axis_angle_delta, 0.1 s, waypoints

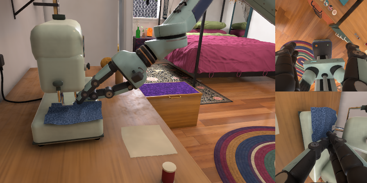R 293 -784 87, 51 -57 -64, 42 -48 77, 0, tips 0 25 173, 15 26 191, -15 27 192. L 528 -6 372, 0 0 -100, 0 -100 0, 152, tips 0 92 177, 15 -91 178, -15 -91 178. Camera 689 -418 320, -81 -46 -36, -50 86 4

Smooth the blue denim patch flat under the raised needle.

right position: 0.7 -0.8 -0.8; rotation: -0.82 -0.46 0.34 1.6; thumb: 0.0 1.7 -1.7; index: 0.0 -0.6 0.0; middle: 0.0 -0.6 -0.1
left position: 0.0 0.1 0.0; rotation: -0.55 0.46 -0.70 0.1
